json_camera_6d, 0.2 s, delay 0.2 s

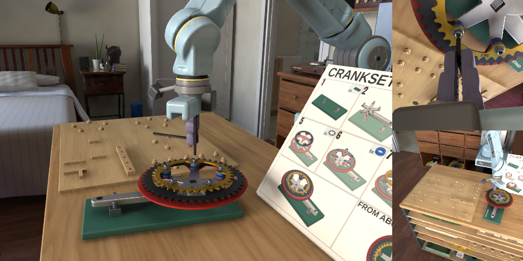R -6 14 656, 0 96 28, -35 26 -90, 4. Base. Camera 1156, 1 -96 -29
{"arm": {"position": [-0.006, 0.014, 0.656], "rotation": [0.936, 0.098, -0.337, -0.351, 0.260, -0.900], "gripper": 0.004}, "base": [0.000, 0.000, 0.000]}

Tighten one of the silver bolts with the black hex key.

{"arm": {"position": [-0.006, 0.021, 0.659], "rotation": [0.929, 0.102, -0.354, -0.369, 0.258, -0.893], "gripper": 0.000}, "base": [0.000, 0.000, 0.000]}
